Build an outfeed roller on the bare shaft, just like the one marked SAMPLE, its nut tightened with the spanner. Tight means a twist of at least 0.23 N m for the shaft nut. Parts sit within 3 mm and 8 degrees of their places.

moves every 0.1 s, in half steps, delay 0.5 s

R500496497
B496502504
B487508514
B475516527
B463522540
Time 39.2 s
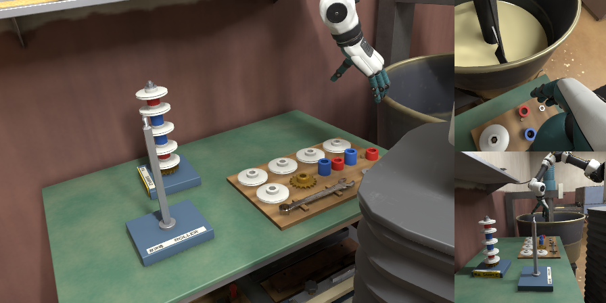C527 R574581483486589543587532463096t515488623i521606624m504606625r487607622l472604602e599469450

B454526548
B449529553
B449530554
B453527550
B461523542
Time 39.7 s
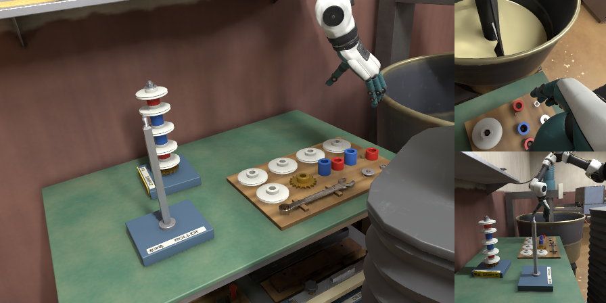C527 R567581473483589541590531469096t515488623i521606624m504606625r487607622l472604602e595468441

B471517531
B485509517
hold
hold
hold
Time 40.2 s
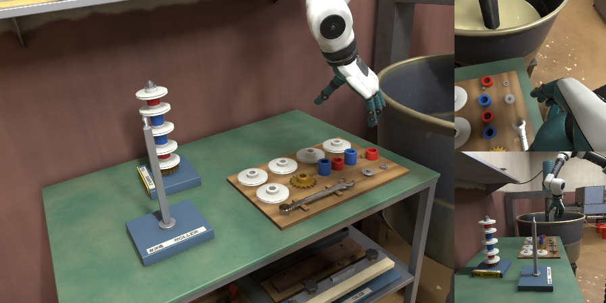C527 R555580441476589539594532485096t515488623i521606624m504606625r487607622l472604602e587469416

hold
hold
hold
hold
hold
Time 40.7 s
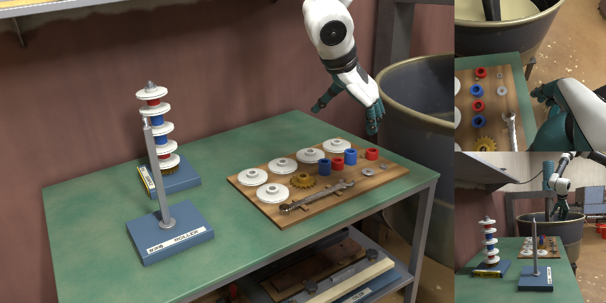C527 R553581438475589537594532488096t515488623i521606624m504606625r487607622l472604602e586469412

R500498500
R500490497
R502476496e506482501
R501460494e503466500
R500454497e500458500
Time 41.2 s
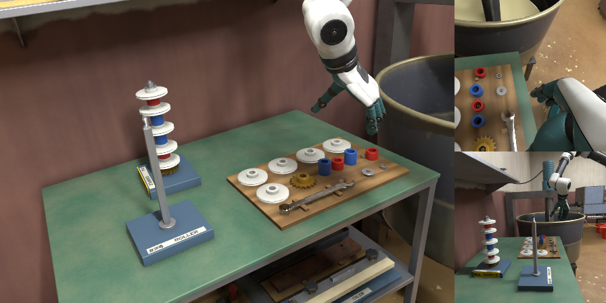C527 R553581437475589538594532488096t515488623i521606624m504606625r487607622l472604602e585469412

R500468497e497472502
hold
hold
hold
hold
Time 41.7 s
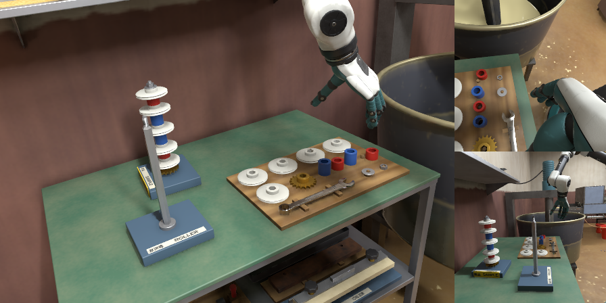C527 R553575437475589538594532488096t515488623i521606624m504606625r487607622l472604602e586463411

hold
hold
Rm500497500
Ri498500500m500480498r500487501l500497502
Ri496500500m500453483r500460494l502476507
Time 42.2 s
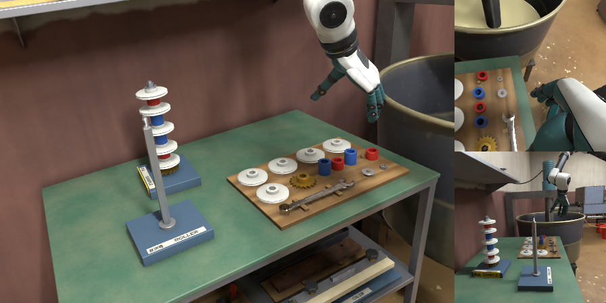C527 R553574437475589537594532488096t515488623i521606624m504606625r487607622l472604602e585462412

Ri495500500m502444459r502439468l506444494
Rm502459454r503448451l507438465
Ri498500500m502483466r502474452l504461454
Rr501495473l502489463
Rl501500487
Rm500500499r500500498l501500498
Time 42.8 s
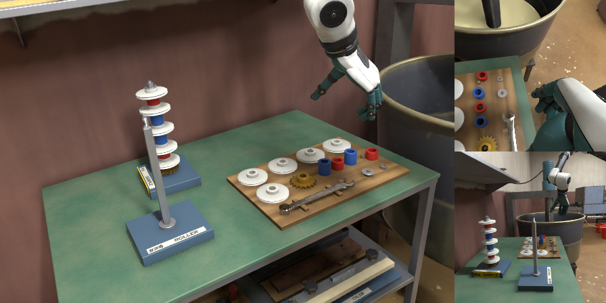C527 R553573437475589537594532488080t515488623i518606624m504560608r487566614l474577609e585462412

Rr500500499l501500498
R500498497500502503500l500501497
R499500496499504506500
R499502496497506510500l500501499
R498504494497508512500
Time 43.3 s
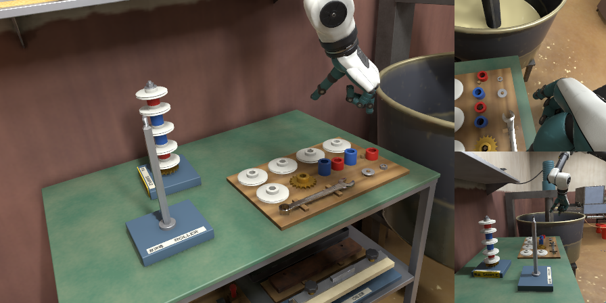C527 R553573437475589537594532488072t515488623i516605624m506543575r490540567l479538562e585462412

R495508494495512516500
R494510492493514521500
R492510493491518525500
R491510492491520527500
R488510491489524531500
R484510489489526534500
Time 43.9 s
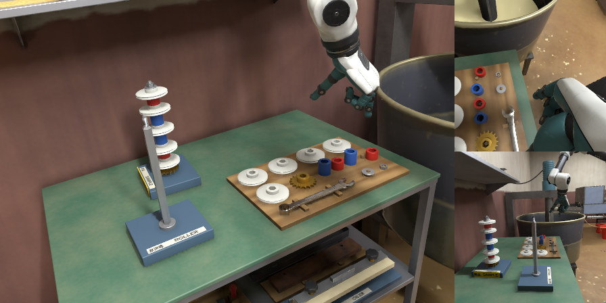C527 R552575436470588537590539482072t515488623i516605624m506543575r490540566l479539560e589463413

R481508489487530538500
R477506487486532541500
R474502490485534542500
R471500489482538545500
R470496490480540549500
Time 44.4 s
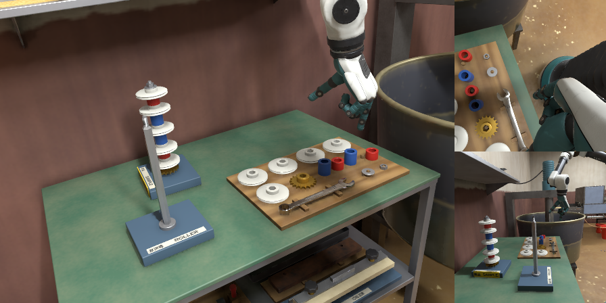C527 R548578435456582537574556463072t515488623i516605624m506543575r490540566l479539560e599467419

R468490492478544550500
R468486495476546551500
R465480497473548554500
R466476499472550555500
R467468503469552555500
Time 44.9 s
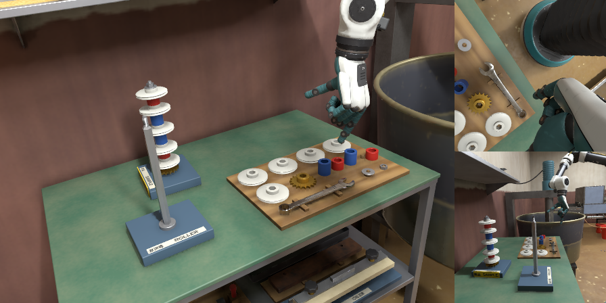C527 R541579433441569542536569437072t515488623i516605624m506543575r490540566l479539560e615475424

R472464506467554556500
R476462511464554558500
R480460513464554558500
R485458517461554558500
R492456522459556557500
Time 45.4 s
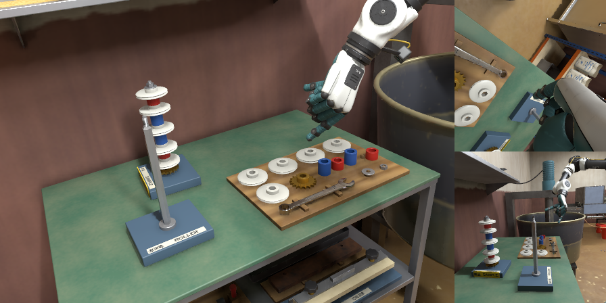C527 R533574434434552555478556420072t515488623i516605624m506543575r490540566l479539560e632490426

R498456524457556559500e552616462
R505460526455556560500e544616456
R511464527455554560500
R518468527454552558500
R522474526454552558500
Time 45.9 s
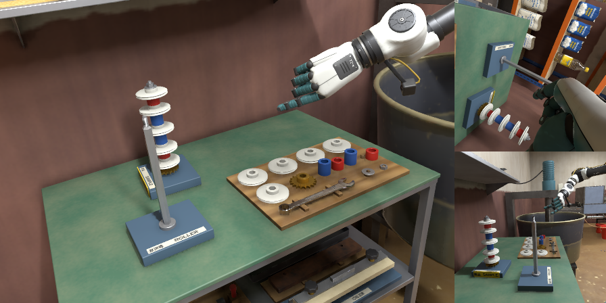C527 R529564439441542569426507433072t515488623i516605624m506543575r490540566l479539560e647512422

R528480524454550558500
R532488521454550556500
R535494519456548554500
R538504516455548553500
R541512514455548553500
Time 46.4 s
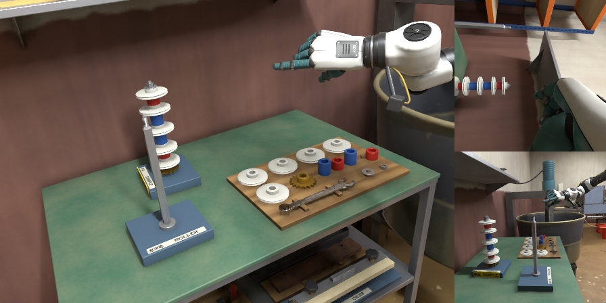C527 R534556447454545576416449480072t515488623i516605624m506543575r490540566l479539560e655536411

R541520514454548551500
R540530509452546550500
R539542508451546548500
R538552506452546545500
R534560504452548545500
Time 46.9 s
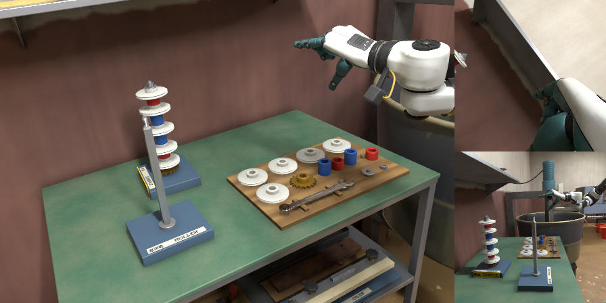C527 R543557451461555574451420534072t515488623i516605624m506543575r490540566l479539560e652560395

R529566498452548542500
R524570492455546540500
R520574487455544537500
R515574481457542533500
R510570477459540529500
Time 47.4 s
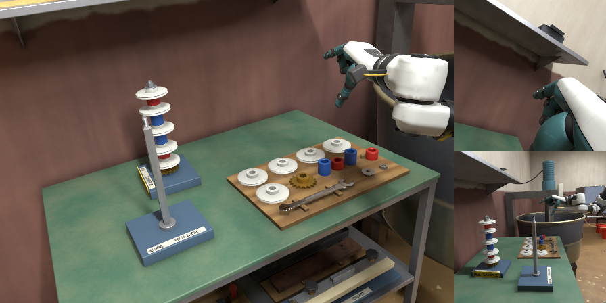C527 R553568453463568563504433574072t515488623i516605624m506543575r490540566l479539560e644574381

R508564474466538524500
R504556472470534520500
R501548472472528516500
R499538476477522513500
R497530480483518511500
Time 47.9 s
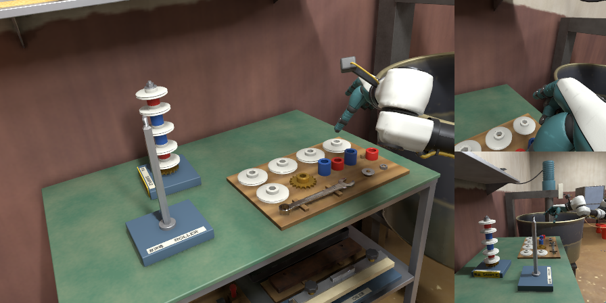C527 R558587449461577550548471583072t515488623i516605624m506543575r490540566l479539560e632582370

R498522484488514507500
R499512488491508505500
R498504494
hold
hold
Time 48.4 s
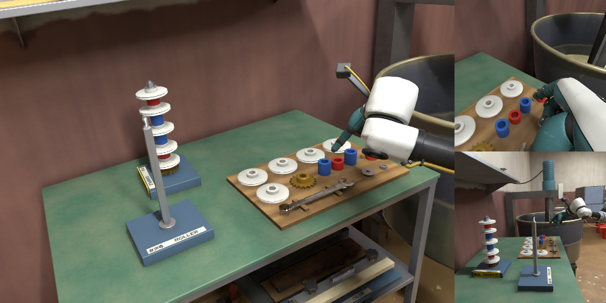C527 R559598444460581543567494574072t515488623i516605624m506543575r490540566l479539560e626585365

hold
hold
R499496498
R498494497500502500500
hold
R498494497
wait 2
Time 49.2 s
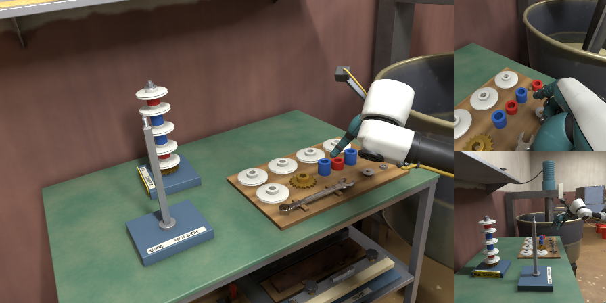C527 R558600442460582541571500570072t515488623i516605624m506543575r490540566l479539560e624586363

R487510503500506500500t500502501i500498501
R469524506500514500500t500512501i500489501
R446544512500524500500
R429556517503530500500t500513501i500486501
R422564520503534500500i499487500
R426560519502534499500t500505498i500487500
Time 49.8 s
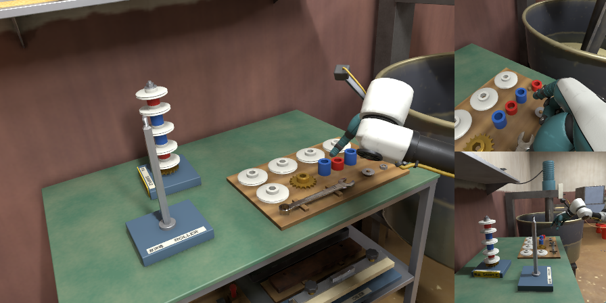C527 R558600442460582541572500569072t515488623i516605624m506543575r490540566l479539560e622586363

R443546514500526500500t500509500i500489500
R462530507500518500500t500511500i500495500
R484514502t500512500i500495500
Rt500502500i500496500
Rt501513498i502482497m500500498r500500498l500500498
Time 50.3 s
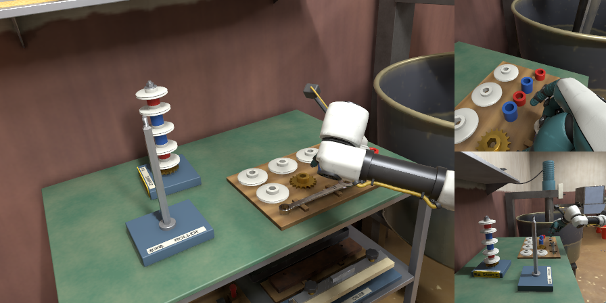C527 R544612446470582550585500552047t515503625i515586626m506543575r490540566l479539560e597585362

Rt500502500i500499500m500501500r501500500l501500500
R500496497i500499500r500500501l500500501
Rt499498500i498508501m500500501r500500501l500500501
R499498498
R496508505
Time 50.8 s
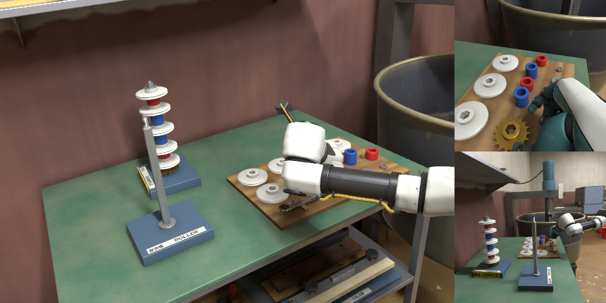C527 R538618448476582553591499542030t515515625i515576625m506543574r490540566l479539560e589582364

R494520512i500501500
R492530519
R490534520
R490532520
R491528517
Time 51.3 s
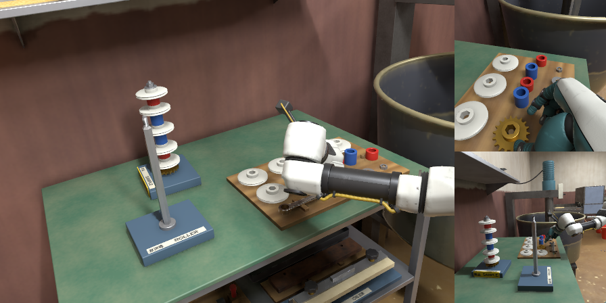C527 R538618448476582552590500543026t515519624i515574625m506544574r490540566l478539560e590582364

R494518512
R498510507
R500504503
Rt499499501
hold
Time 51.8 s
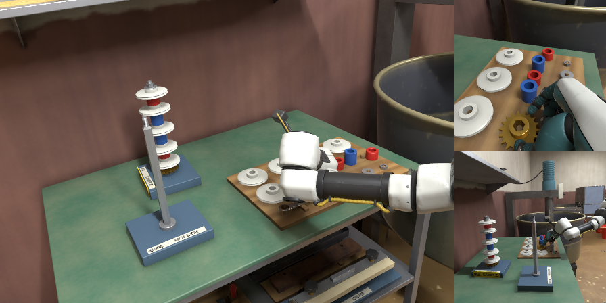C527 R536626453476582552591499542026t515519624i515575625m506543574r490540566l478539560e585580368

hold
R500500497
R500496497
Rt499511500i500489500
Rt499512500
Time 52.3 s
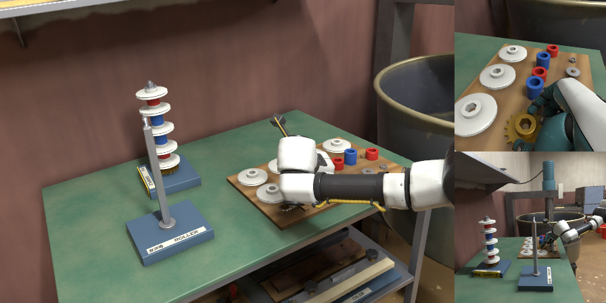C527 R535628455475581553590500543026t516519624i515575625m506543574r490540566l478539560e585579369

R500496497i500489500
Rt499504499i500496499m500500499r500500499
Rt500509497i502491497m500500497r500500497l501500497
Rt500506498i501494498
Rt500510498i501491498m500500497r500500497
Rm500500497r500500497l501500497
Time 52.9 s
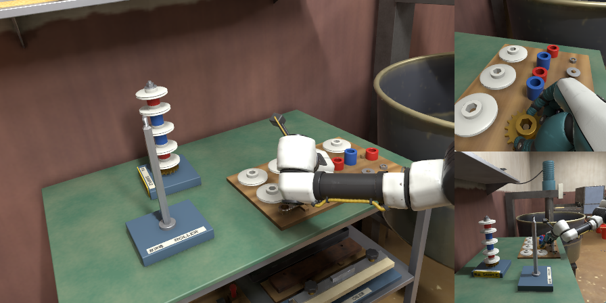C527 R535628455476582552590500543016t516526625i515569626m506543574r490540566l478539560e585579369

Rm500500497
Rt500509498m500500497r500500497
Ri501490498m500500497r500500497l500500498
hold
Rm500500497r500501498l500501498
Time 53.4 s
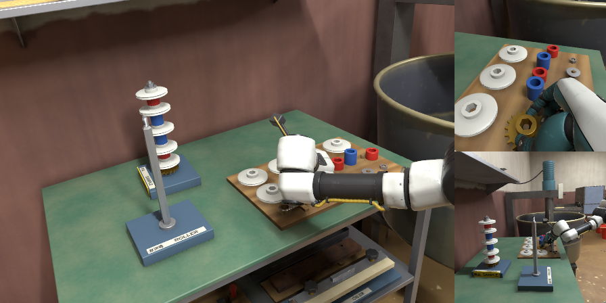C527 R535628455476582552590500543015t516526625i515569625m506543570r490540562l479539556e585579369

hold
hold
Rm500501499r499501499l500501499
R502496496
hold
Rr500502499
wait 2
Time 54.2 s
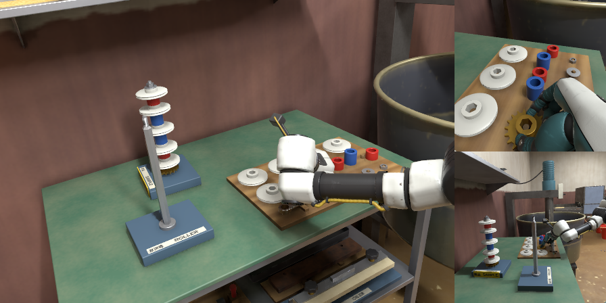C527 R535628455476582552590500543015t516526625i515568625m506544565r490541558l479540552e585579369

R500476497
R499456496
R488440494501492502500t500510498
R477440487500482500500t501509498
R461438479500470500500t501511497i501489497m500501499
R450438475500462500500t502513497i502487497l500501499
R442438474501458502500t501514496i502486496
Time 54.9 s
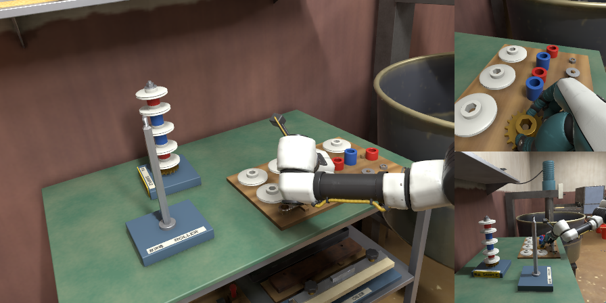C527 R535626455476582552590500543015t516526625i515568625m506544564r490543557l479541552e585580368

R441438473503456500500t502516496i503484496r500500499
R444438473502456499500t502518495i503482495
R444438473500456500500
R442438474500458500500
R442436474501458502500
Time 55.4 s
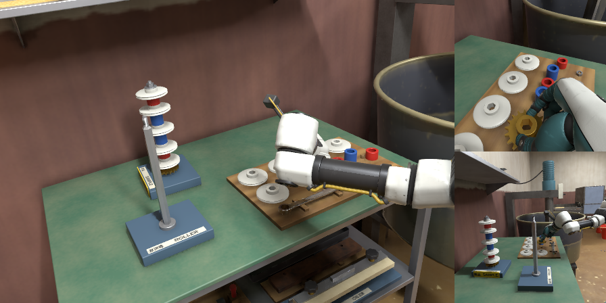C527 R526612451465582546580500560015t516526625i515568625m506545563r490543556l478542551e586581365

R442436474501458502500
R442438474500456500500
R442438474500456500500
R442438474500456500500
R440436475501458502500
